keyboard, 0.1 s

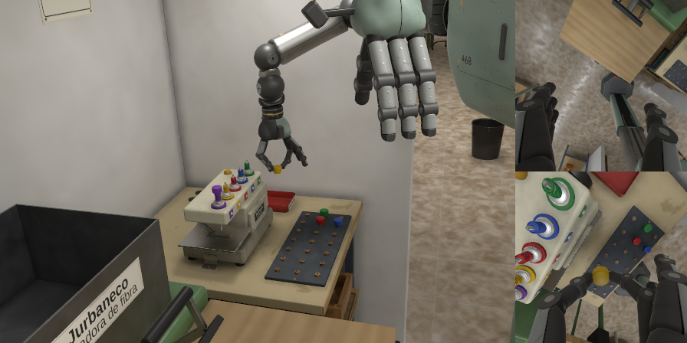R 18 567 1446, 2 100 0, 94 -2 35, 20, tips 0 -20 144, 23 83 143, 0 18 146, -23 78 145. L 139 179 624, 0 100 0, -16 0 99, 126, tips 0 76 145, 23 -74 147, 0 -74 147, -23 -74 147. Base. Camera 803, -3 37 93, 100 7 0

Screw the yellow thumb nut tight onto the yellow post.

R> a20 r11 s8 x15
